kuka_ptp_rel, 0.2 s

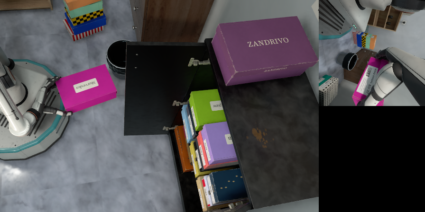R joints 40 -3 140 -89 -117 0, 384 38 542, 66 62 -44, -69 73 -1, 136, tips 22 -25 168, 30 159 170, 6 158 172, -18 165 162, -40 152 142. Torso joints 6. Base. Camera 900 -487 1983, -2 42 -91, 94 31 12

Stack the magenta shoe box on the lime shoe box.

SET_base({forward -40.6, left -39.7, turn_left 0.25})
